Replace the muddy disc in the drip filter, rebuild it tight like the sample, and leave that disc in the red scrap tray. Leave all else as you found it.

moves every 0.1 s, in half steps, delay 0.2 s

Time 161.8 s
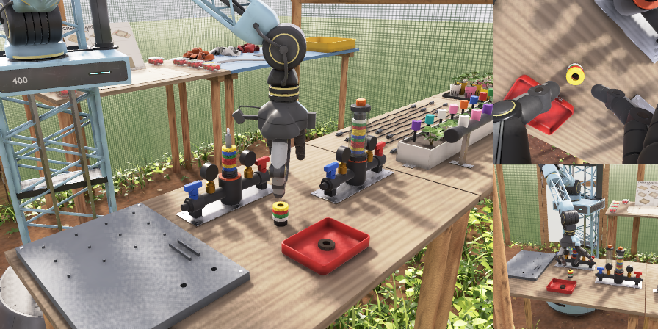C522 R515591455499600500523500597045t500465676i530623658m500533678r470624657e420456474

R498534501
R497516499
hold
hold
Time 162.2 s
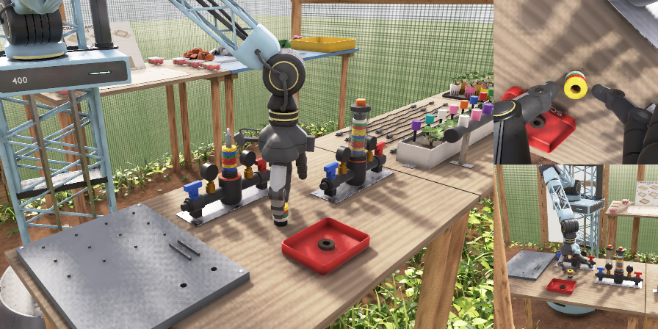C522 R515601454500600500525500597045t500465676i530623659m500533678r470624657e424463473

R501498502
R501498502t500501500i500502498m500499500
Rt500505500m500495500
Rt500508500m500492500
Rt500501500m500499500
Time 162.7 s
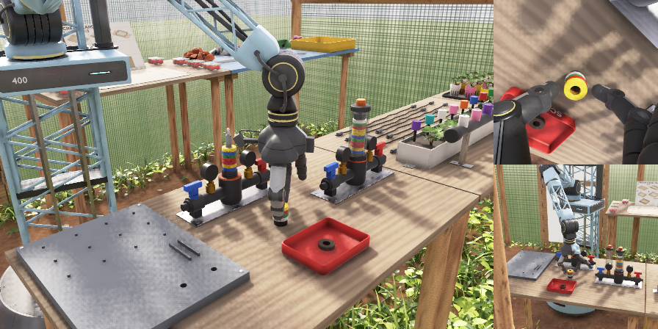C522 R515601455500600500525500597044t500465676i530623659m500533678r470624657e424463473

Rt500504500i500501499m500495499r500498502
Rt500501500i500503497m500499500r500501500
Rt500504500i500503497m500496500
Rt500501500m500500501
Rt500503499i500502498m500496499r500498502
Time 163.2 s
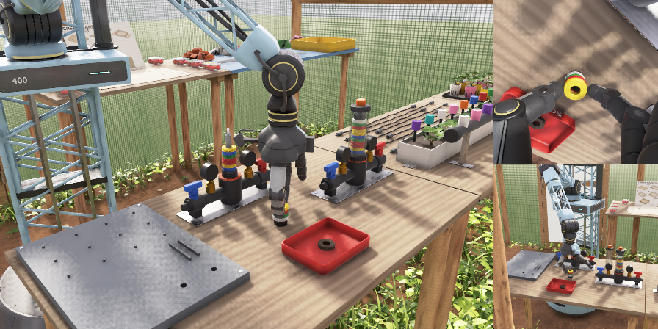C522 R515601455500600500525500597032t500471676i530621660m500526678r470625657e424463473

Rt500506498i500499501m500491497r500494505
Rt500508498i500495504m500487496r500492506
R500498500i500493506r500493506
R498494501t500508498i500492506r500492506
